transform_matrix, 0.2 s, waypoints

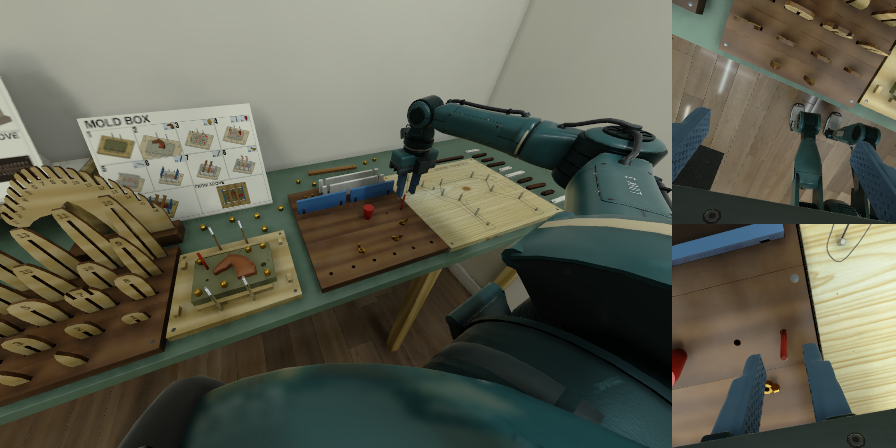R 450 -492 69, 0 0 -100, -19 -98 1, 30. L 438 325 299, 0 0 -100, 0 -100 0, 110. Base. Head -31 43. Camera 100 -43 436, 62 -38 -68, -52 -85 0
right matrix: 0.982 -0.190 -0.002 0.450 -0.190 -0.982 -0.005 -0.492 -0.001 0.005 -1.000 0.069; gripper: 0.030
left matrix: 1.000 0.001 0.001 0.438 0.001 -1.000 0.001 0.325 0.001 -0.001 -1.000 0.299; gripper: 0.110
base: 0.000 0.000 0.000
head: -0.549 0.750

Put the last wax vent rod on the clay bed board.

right matrix: 0.982 -0.190 0.000 0.451 -0.190 -0.982 -0.005 -0.492 0.000 0.005 -1.000 0.049
left matrix: 1.000 0.001 0.001 0.438 0.001 -1.000 0.000 0.325 0.001 0.000 -1.000 0.298
head: -0.548 0.750
